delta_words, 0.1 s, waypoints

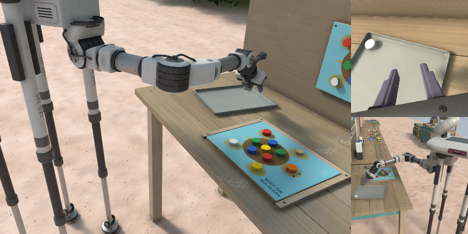R 357 489 1153, 45 73 52, 75 0 -66, 36. Base. Camera 570, 1 49 87, 100 -3 0

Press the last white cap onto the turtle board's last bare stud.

R left 1 down 2 away 33 ccw 4 B500500500
